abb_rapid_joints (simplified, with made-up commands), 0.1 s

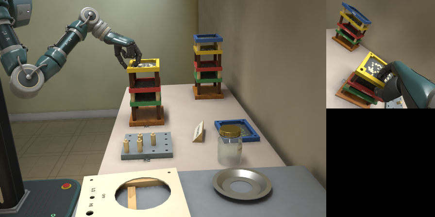R joints 20 19 -37 124 -4 -92 43, 501 -51 222, 18 -1 -98, 98 -5 18, 25, tips 15 28 124, 24 68 125, 6 67 125, -10 40 65, -21 39 57. Torso joints 671. Base. Camera 604 -1280 469, 1 94 -33, 100 -3 -4
MoveAbsJ [19.7,19.4,-36.5,124.2,-4.1,-92.1,42.7], v10, fine, tool0;
g_MoveTo 24.7;
Set_thumb [14.9,27.6,124.1];
Set_index [23.8,67.6,125.1];
Set_middle [6.2,67.1,124.8];
Set_ring [-9.6,40.2,64.6];
Set_little [-21.3,39.2,56.8];
Set_torso [671.5];
Set_base [0.0,0.0,0.0];

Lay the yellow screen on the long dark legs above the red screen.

MoveAbsJ [22.2,19.3,-34.8,126.2,-1.2,-95.8,40.6], v150, fine, tool0;
g_MoveTo 23.2;
Set_thumb [14.6,27.0,124.2];
Set_index [23.6,66.4,125.1];
Set_middle [6.2,65.4,125.3];
Set_ring [-9.7,40.4,65.1];
Set_little [-21.4,39.2,58.7];
Set_base [0.0,0.2,0.0];
